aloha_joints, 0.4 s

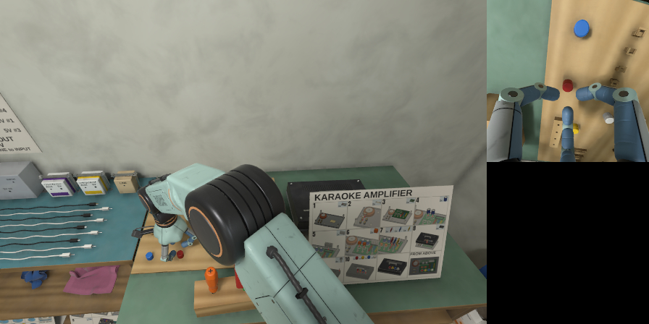R joints -42 54 72 -5 50 61, 448 413 60, -1 -1 -100, 96 -27 -1, 28, tips 0 -22 133, 19 11 133, -19 11 133. Torso joints 301. Base. Camera 55 209 762, 75 -1 -66, -2 -100 0
[-0.725, 0.950, 1.261, -0.090, 0.869, 1.057, 0.20, 0.000, -0.022, 0.133, 0.019, 0.011, 0.133, -0.019, 0.011, 0.133, 0.301, 0.000, 0.000, 0.000]

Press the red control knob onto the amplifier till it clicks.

[-0.725, 0.955, 1.261, -0.090, 0.861, 1.058, 0.20, 0.000, -0.022, 0.133, 0.019, 0.011, 0.133, -0.019, 0.011, 0.133, 0.301, 0.000, 0.000, 0.000]
